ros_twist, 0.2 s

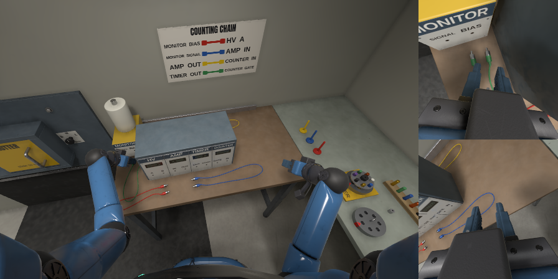R 483 -337 217, 67 15 -73, -13 -94 -31, 28. L 587 384 90, 49 -17 -85, -29 -96 2, 27. Base. Head 0 52. Camera 97 -15 876, 62 1 -79, 0 -100 -1

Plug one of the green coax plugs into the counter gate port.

right_twist: {linear: {x: -0.055, y: -0.053, z: -0.029}, angular: {x: -0.48, y: 0.18, z: 0.52}}
right_gripper: {position: 0.028}
left_twist: {linear: {x: 0.028, y: -0.026, z: -0.069}, angular: {x: 0.05, y: -0.14, z: -0.26}}
left_gripper: {position: 0.027}
cmd_vel: {linear: {x: 0.000, y: 0.000}, angular: {z: 0.00}}
head: {pan: 0.00, tilt: 0.00}
